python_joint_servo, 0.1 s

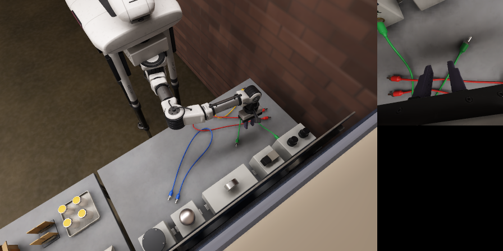R joints 19 101 -88 97 88 -89 86, 740 261 115, 22 -3 -97, -13 -99 0, 29. Torso joints 621. Base. Camera 1042 -269 1177, -40 22 -89, 55 83 -5
arm.servo_j([0.326, 1.768, -1.538, 1.694, 1.544, -1.560, 1.507])
arm.gripper.move(0.029)
torso.move(0.621)
base.move(0.000, 0.000, 0.000)

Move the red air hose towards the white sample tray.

arm.servo_j([0.462, 1.771, -1.507, 1.867, 1.614, -1.574, 1.606])
